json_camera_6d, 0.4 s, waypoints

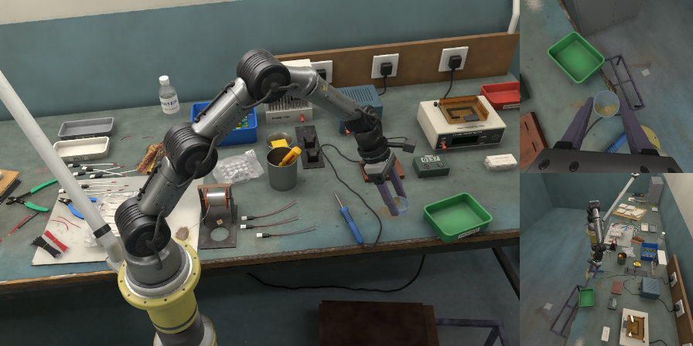R 328 71 1124, 46 79 41, -50 61 -62, 47. Camera 942, -7 -73 -68
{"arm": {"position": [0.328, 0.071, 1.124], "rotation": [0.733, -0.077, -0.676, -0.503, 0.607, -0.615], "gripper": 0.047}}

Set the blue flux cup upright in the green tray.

{"arm": {"position": [0.463, 0.068, 1.135], "rotation": [0.691, -0.081, -0.718, -0.538, 0.605, -0.587], "gripper": 0.041}}
